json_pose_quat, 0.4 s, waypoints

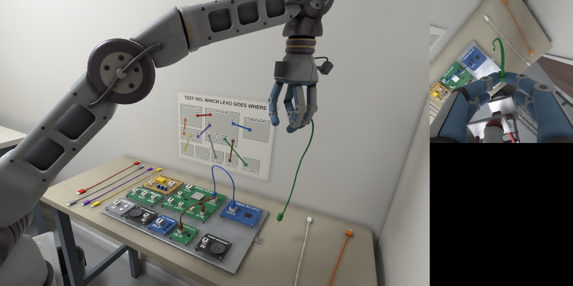R 905 -254 382, 0 -1 -100, -28 -96 1, 2, tips 18 -8 145, 18 11 145, -18 28 147, -18 -27 147. Base. Camera 435 -581 531, 57 74 -35, 80 -60 3
{"arm": {"position": [0.905, -0.254, 0.382], "rotation": [0.003, 0.990, -0.142, -0.001], "gripper": 0.002, "thumb": [0.018, -0.008, 0.145], "index": [0.018, 0.011, 0.145], "middle": [-0.018, 0.028, 0.147], "ring": [-0.018, -0.027, 0.147]}, "base": [0.000, 0.000, 0.000]}

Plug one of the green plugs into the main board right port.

{"arm": {"position": [0.904, -0.255, 0.382], "gripper": 0.000, "thumb": [0.018, 0.026, 0.121], "index": [0.018, -0.035, 0.108], "ring": [-0.018, -0.028, 0.147]}}
